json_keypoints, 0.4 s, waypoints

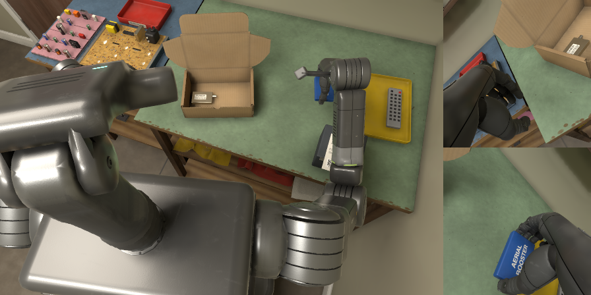R 511 -316 894, 2 0 -100, 100 0 2, 77, tips 16 1 124, 21 92 125, 4 93 125, -12 93 121, -28 89 109. L 450 244 908, 7 -2 -100, -94 34 -7, 30, tips 15 -24 124, 21 -69 125, 4 -69 125, -12 -70 122, -28 -72 110. Base. Camera -46 -140 1621, 42 12 -90, 12 -99 -7
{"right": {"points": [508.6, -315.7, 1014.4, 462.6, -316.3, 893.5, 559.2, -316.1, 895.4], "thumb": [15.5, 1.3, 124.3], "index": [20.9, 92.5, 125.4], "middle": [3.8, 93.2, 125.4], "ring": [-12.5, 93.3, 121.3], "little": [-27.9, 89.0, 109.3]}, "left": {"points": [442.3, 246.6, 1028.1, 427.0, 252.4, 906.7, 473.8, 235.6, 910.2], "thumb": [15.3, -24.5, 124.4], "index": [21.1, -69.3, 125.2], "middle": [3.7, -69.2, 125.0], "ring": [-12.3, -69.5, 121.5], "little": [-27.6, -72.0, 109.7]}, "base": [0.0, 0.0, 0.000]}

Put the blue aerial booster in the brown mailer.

{"right": {"points": [517.9, -194.0, 1014.9, 479.1, -196.3, 894.2, 560.6, -192.1, 895.6], "thumb": [14.5, 28.3, 122.3], "index": [20.9, 77.5, 126.0], "middle": [4.0, 86.5, 125.2], "ring": [-12.2, 89.0, 121.4], "little": [-27.0, 89.5, 109.3]}, "left": {"points": [442.4, 246.8, 1028.1, 427.1, 252.4, 906.7, 473.8, 235.7, 910.2], "thumb": [15.4, -24.4, 124.4], "index": [21.1, -69.2, 125.1], "middle": [3.7, -69.5, 125.3], "ring": [-12.3, -69.6, 121.5], "little": [-27.5, -72.0, 109.7]}, "base": [0.0, 0.1, 0.000]}
